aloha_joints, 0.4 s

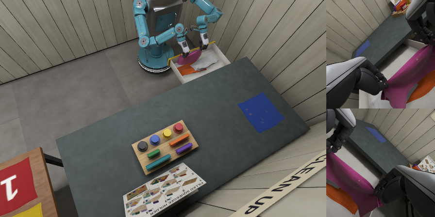R joints 84 19 -55 104 36 -105 60, 599 -74 874, 0 0 -100, 100 0 0, 0, tips 18 39 123, 20 52 125, 5 42 123. L joints 90 28 -63 107 45 -98 64, 600 99 875, 0 -1 -100, -100 1 0, 0, tips 18 -37 124, 21 -50 126, 4 -42 123. Torso joints 142. Base. Camera 1365 -760 2016, -34 24 -91, 48 88 6
[1.575, 0.482, -1.098, 1.866, 0.781, -1.710, 1.118, 0.00, 0.018, -0.037, 0.124, 0.021, -0.050, 0.126, 0.004, -0.042, 0.123, 1.465, 0.335, -0.962, 1.823, 0.635, -1.826, 1.040, 0.00, 0.018, 0.039, 0.123, 0.020, 0.052, 0.125, 0.005, 0.042, 0.123, 0.142, 0.000, 0.000, 0.000]

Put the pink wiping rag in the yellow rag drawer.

[1.492, 0.516, -1.131, 1.961, 0.721, -1.701, 1.177, 0.00, 0.018, -0.063, 0.112, 0.019, -0.030, 0.116, 0.005, -0.038, 0.120, 1.377, 0.366, -0.997, 1.912, 0.583, -1.815, 1.090, 0.00, 0.019, 0.061, 0.113, 0.019, 0.033, 0.116, 0.005, 0.038, 0.120, 0.142, 0.000, 0.000, 0.000]
